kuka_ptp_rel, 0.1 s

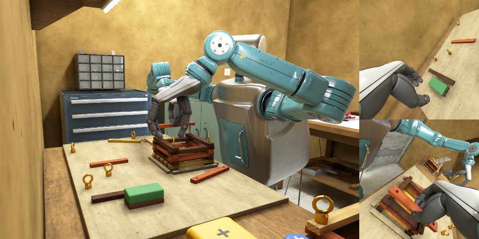R joints 115 24 -77 104 109 -66 -14, 452 34 151, 2 2 -100, -11 99 2, 17, tips 14 31 124, 21 63 125, 4 63 125. L joints 130 70 -87 95 92 -76 13, 588 380 197, 0 0 -100, -97 23 0, 36, tips 15 -21 124, 21 -72 125, 4 -72 126. Torso joints 134. Base. Camera 788 960 338, -35 -92 -18, -93 36 1

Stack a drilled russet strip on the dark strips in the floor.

R: PTP_REL {A1 -0.27, A2 0.03, A3 -0.15, A4 0.19, A5 -0.31, A6 0.21, A7 0.05}
R: GRIP(2.5)
L: GRIP(35.7)
